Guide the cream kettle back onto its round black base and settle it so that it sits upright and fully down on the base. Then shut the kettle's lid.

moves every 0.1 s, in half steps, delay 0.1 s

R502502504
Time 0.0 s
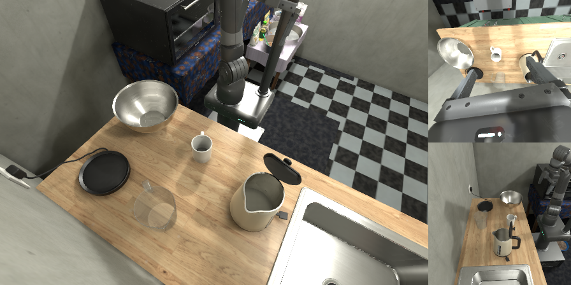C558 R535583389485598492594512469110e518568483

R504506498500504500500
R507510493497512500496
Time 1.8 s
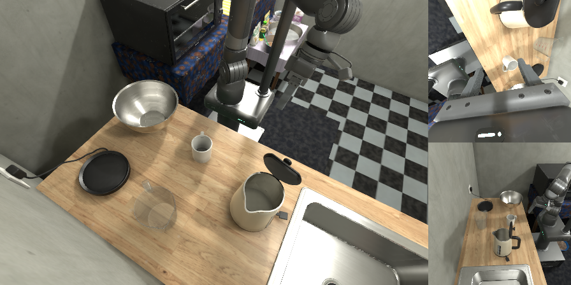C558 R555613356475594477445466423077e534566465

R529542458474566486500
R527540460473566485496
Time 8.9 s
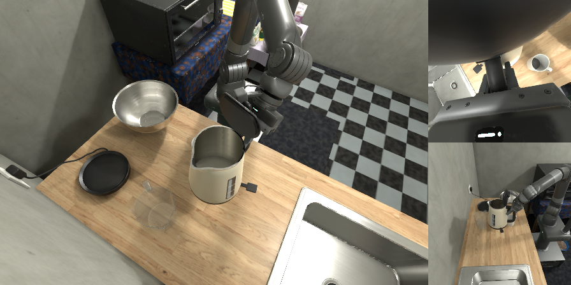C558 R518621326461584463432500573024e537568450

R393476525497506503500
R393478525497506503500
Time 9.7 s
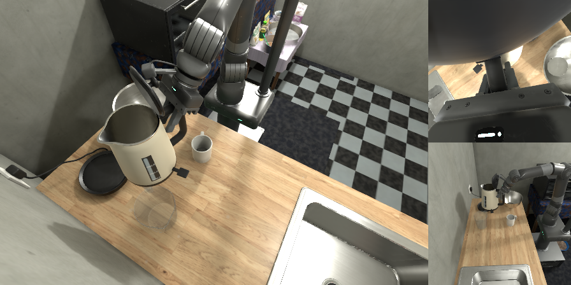C558 R470616334457584466437500578024e530568453

R393508525497506503500
R393516525499506504500
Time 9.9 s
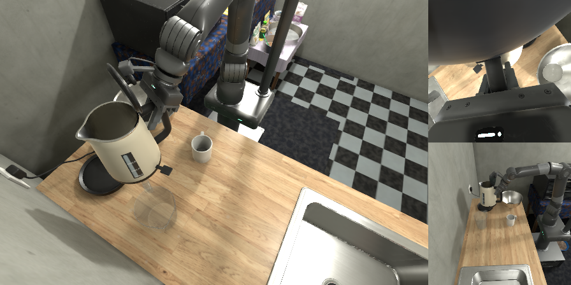C558 R458617336457584466438500579024e529568451

R397526524e479516433
R402536522
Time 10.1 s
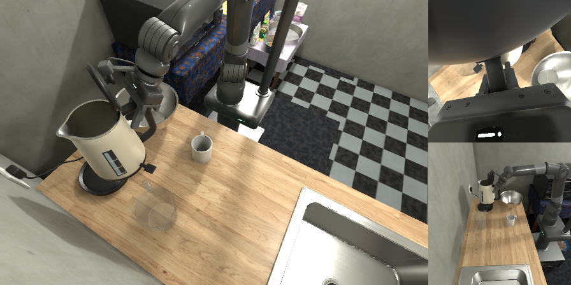C558 R446619339457584467440500580024e527569447

R410550519497502506500
R417564520
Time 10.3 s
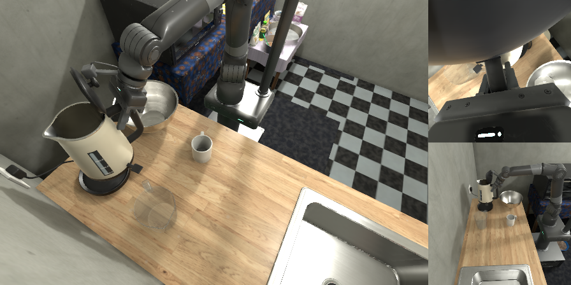C558 R435624341457584467440500580024e525570443

R437578517
R454584514
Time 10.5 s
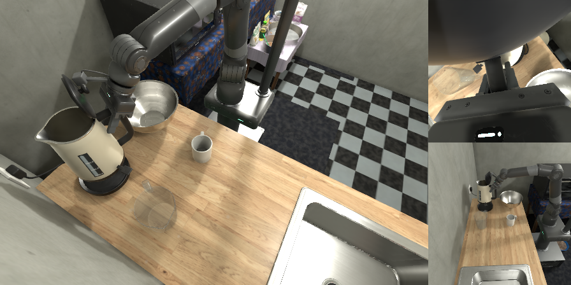C558 R426633342456583467440500580024e522571439

R473578508
R487566505
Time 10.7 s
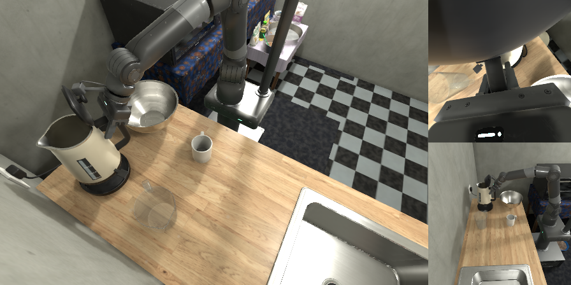C558 R421642343456583467440500580024e519572436

R497546503
R500528503
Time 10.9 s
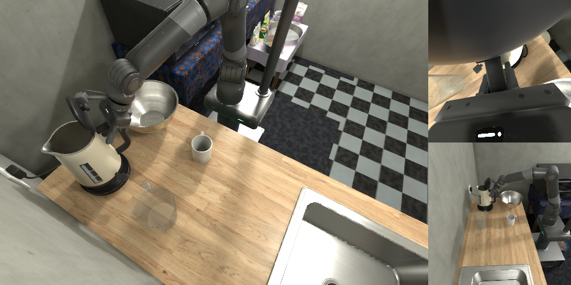C558 R420649343456583467440500580024e518574433

R503512503
hold
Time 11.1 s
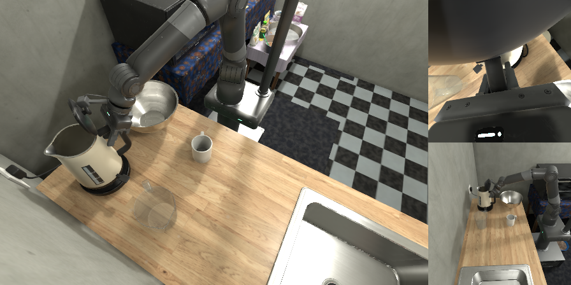C558 R420652343456584468440500580024e517574432

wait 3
R501494501
R501492501
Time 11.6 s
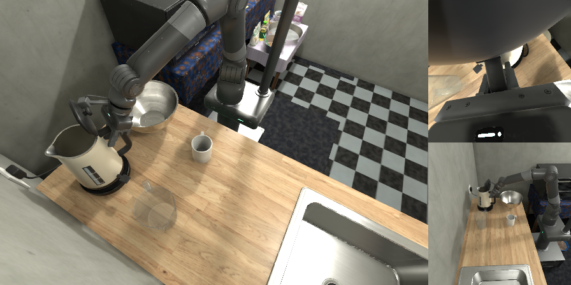C558 R420652343456584468440500580024e517574432

hold
hold
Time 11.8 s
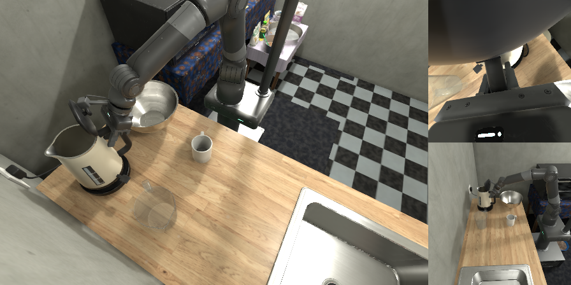C558 R420652343456584468440500580024e517574432

hold
R503506506499500501500
R502518507
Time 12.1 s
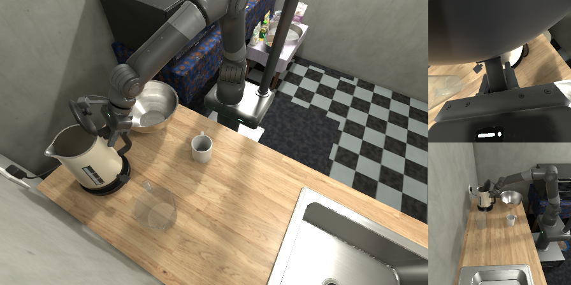C558 R420652343456584468440500580024e517574432

R502522507
R503518506
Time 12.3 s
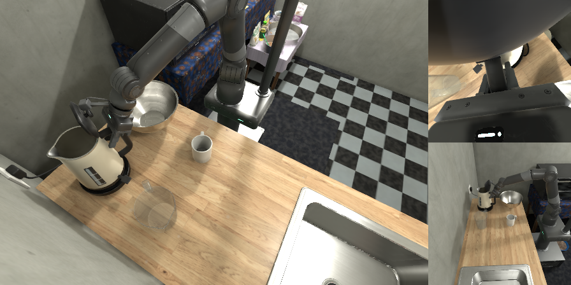C558 R420655344456584468440500580024e517574431

R502514504
R500516503500500500524
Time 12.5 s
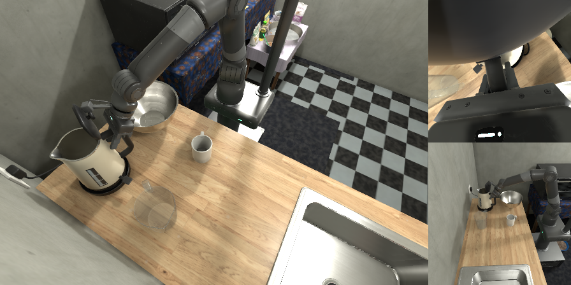C558 R420658344456584468440500580024e517575431

R500510503
hold
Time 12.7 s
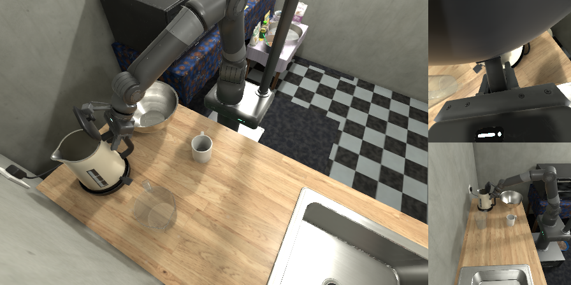C558 R420659344457585468440500580024e516575430

hold
hold
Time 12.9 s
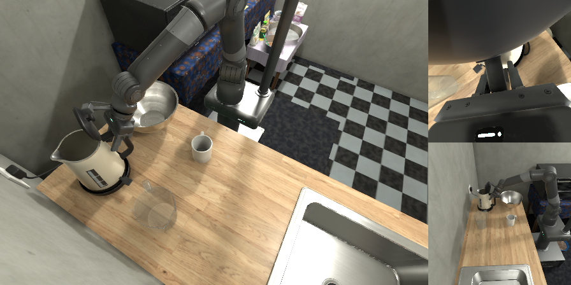C558 R420659344457584468440500580039e516575430

hold
R503502503
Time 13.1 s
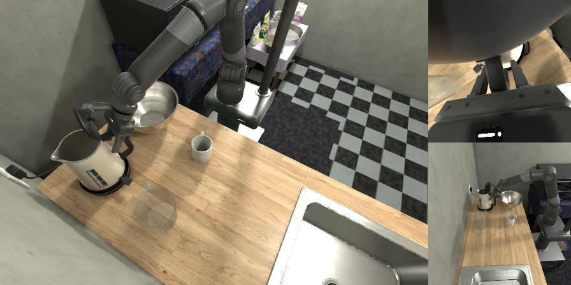C558 R420659344457584468440500580048e516575430

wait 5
R501502501
hold
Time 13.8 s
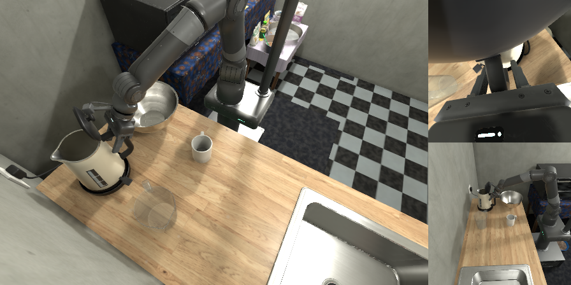C558 R420659344457584468440500580048e516575430

R503502503
hold
hold
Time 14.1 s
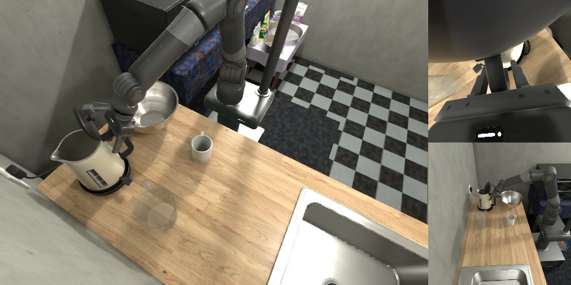C558 R420660344457584468440500580048e516575430

R506490506
R513474512
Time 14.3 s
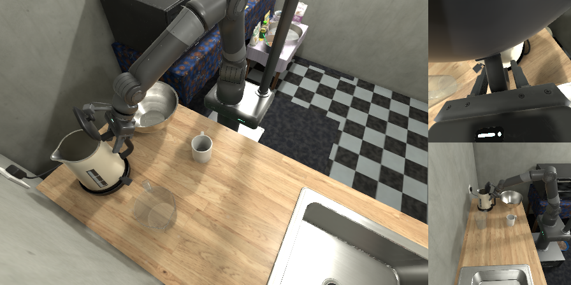C558 R420660344457584468440500580048e516575430

R522454518499500501500
R526438519
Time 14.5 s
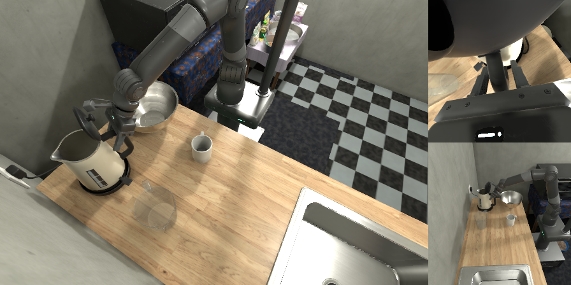C558 R422656345456584468440500580048e517574432

R522418515497500503500
R512402508497500503500
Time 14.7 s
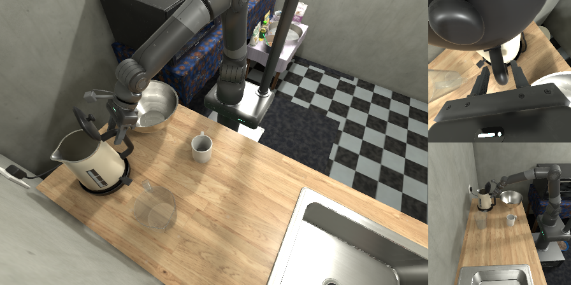C558 R424648347456584467440500580048e520572437

R501396501497500503500
R491400495497502503500
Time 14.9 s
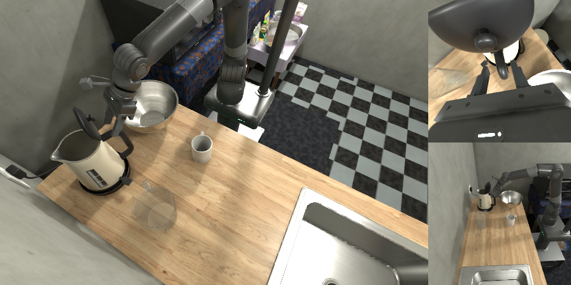C558 R425637348455583466440500580048e521571441

R483418489
R476438482500500503500
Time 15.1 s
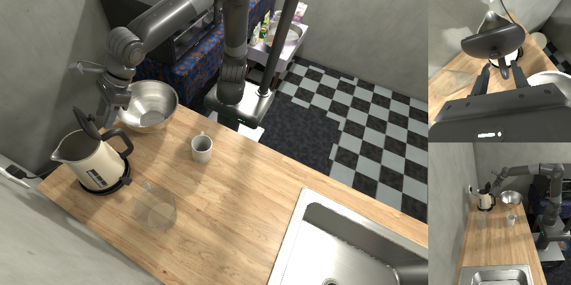C558 R423626347454582466441500581048e521570443

R467464477
R461484471499500501500
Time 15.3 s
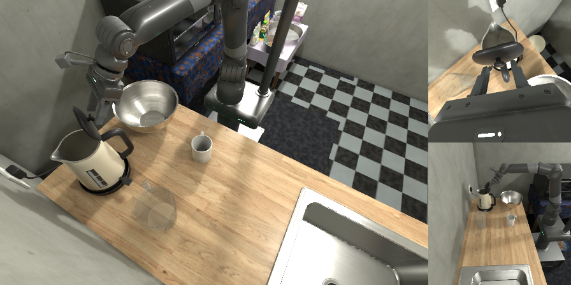C558 R420620344453582466441500580048e520571440

R457500470
R455510469501500499500
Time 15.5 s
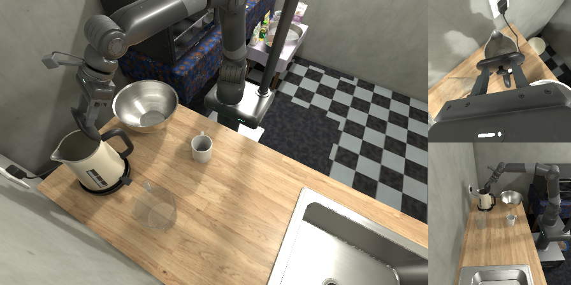C558 R416619341453581466441500581048e517573435

R450526466503500497500
R448542465503500494500
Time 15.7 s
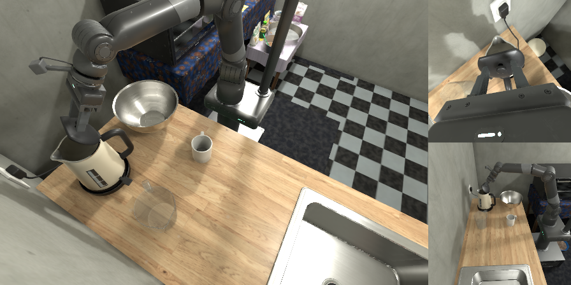C558 R410620337454582467441500581048e514576430

R455554469504500493500
R464560474504500493500e444558428
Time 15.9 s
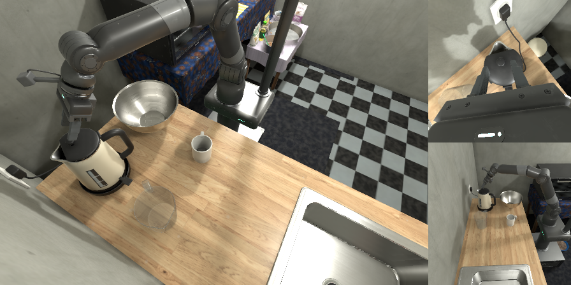C558 R404626333456584468441500581048e508580423

R477552484504498493500
R488540492504500496500
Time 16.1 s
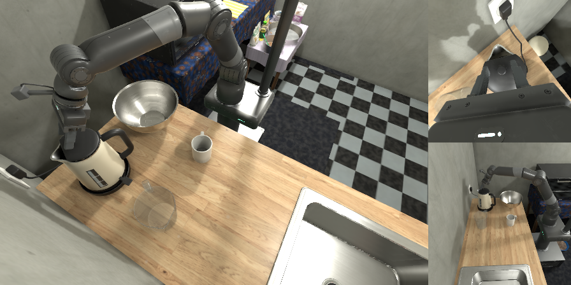C558 R401632330459586469441500580048e504584417

R494530500
R500528500500500500500
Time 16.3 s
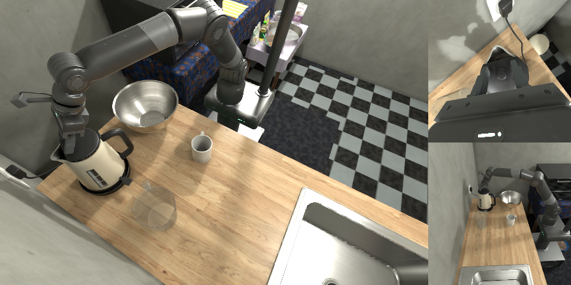C558 R400636329460587471441500581048e501587415

R500524503
R500528503
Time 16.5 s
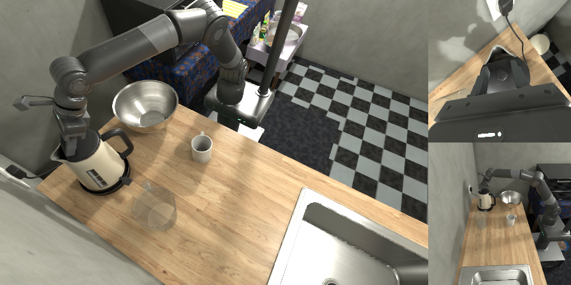C558 R399637329460586470440500580048e501587414

hold
R500530503
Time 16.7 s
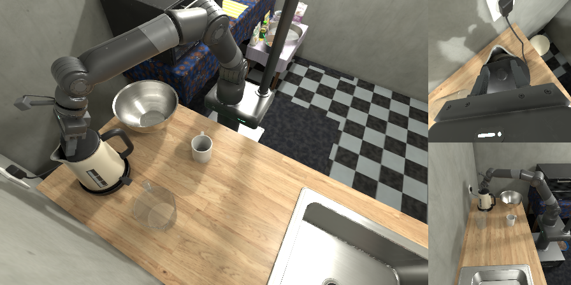C558 R399637329459586470440500580048e501587414

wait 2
R503518506
R507502507
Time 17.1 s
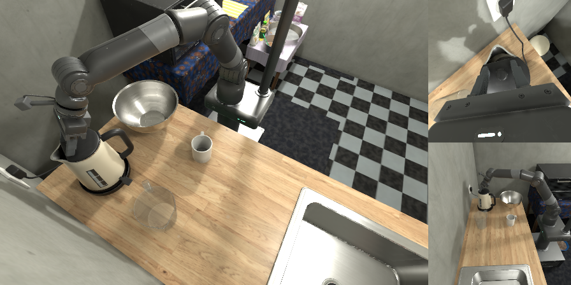C558 R399637329459586470441500580048e502587415

R517476514
R525448521501500499522
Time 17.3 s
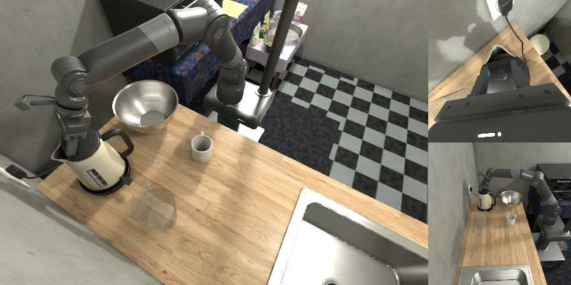C558 R400637329460587471441500580048e502587415

R536428529
R546426536500500500536
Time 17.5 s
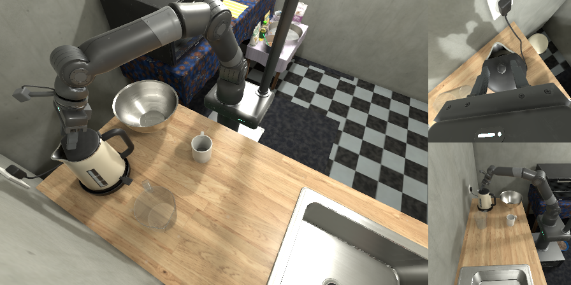C558 R403630332460587471441500580048e503585417

R549432536
R542446532500500500533
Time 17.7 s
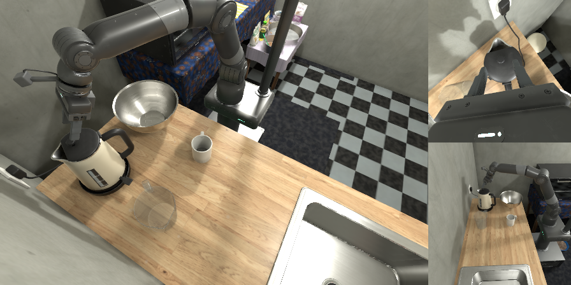C558 R408622336460587471440500580061e507581421

R532462522
R520476516
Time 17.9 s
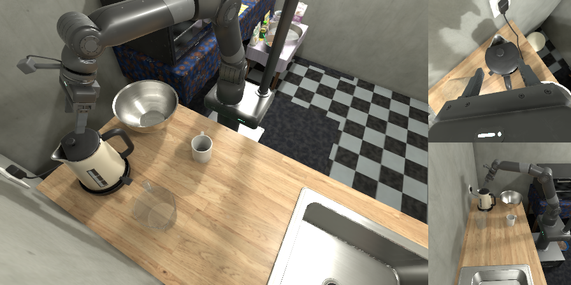C558 R412616338460587470440500580079e510578426

R510490510
hold
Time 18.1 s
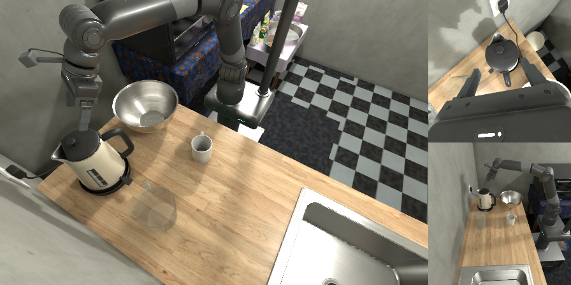C558 R414614339460587471440500580090e512577428

hold
hold
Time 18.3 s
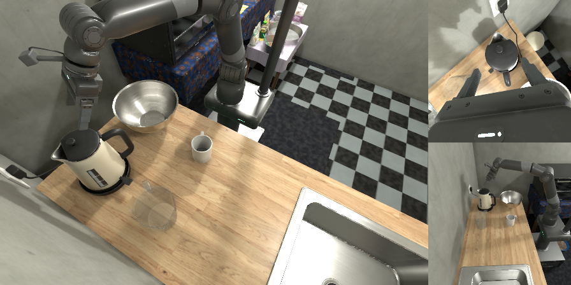C558 R414614340460587471440500580090e512577428

hold
hold
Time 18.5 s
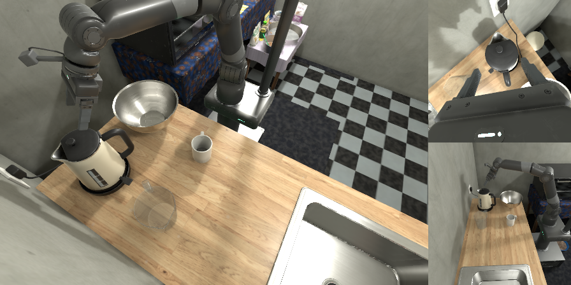C558 R414614340460587471440500580090e512577428

hold
hold
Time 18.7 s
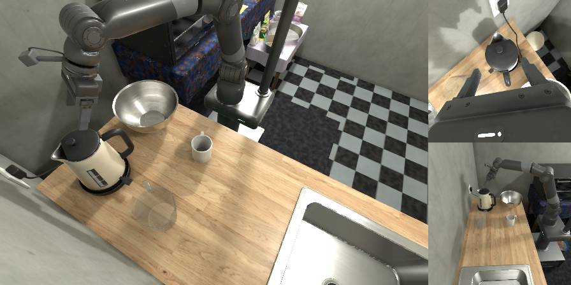C558 R414614340460587471440500580090e512577428

hold
hold
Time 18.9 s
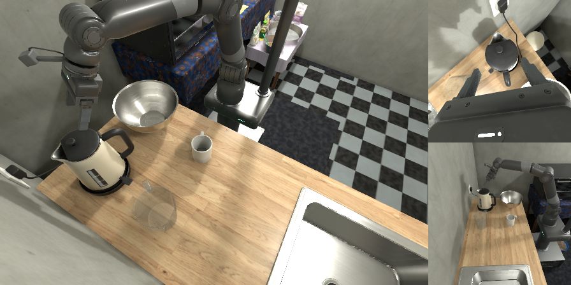C558 R414614340460587471440500580090e512577428

done
